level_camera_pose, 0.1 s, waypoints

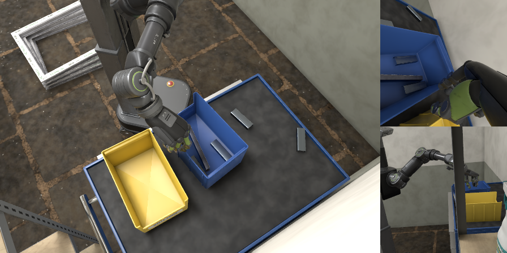R -49 750 327, -7 98 -17, 91 -1 -42, 28, tips 16 28 113, 24 72 114, 6 73 114, -11 39 66, -24 37 61. Camera 908, -1 90 44, 100 1 0
R488687332493598483591499458028t500500500i500500500m500500500r500500500l500500500

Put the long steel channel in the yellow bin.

R492688335493598480599504487028t501500499i500502500
